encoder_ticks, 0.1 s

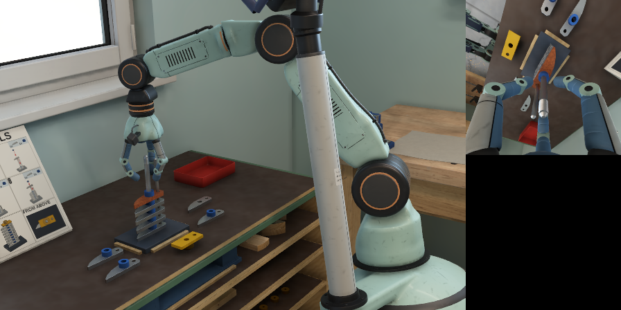R joints -35 21 79 -6 72 23, 437 293 183, -1 0 -100, 97 23 -1, 39, tips 0 -28 146, 24 14 146, -24 13 147. Torso joints 161. Base. Camera -809 1021 707, 74 -59 -32, -63 -77 -4
1653,2285,2946,1974,2863,2313,39,0,-28,146,24,14,146,-24,13,147,161,0,0,2048

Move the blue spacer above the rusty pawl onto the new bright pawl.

1657,2299,2984,1973,2809,2314,34,0,-23,146,20,12,146,-20,11,147,161,0,0,2048
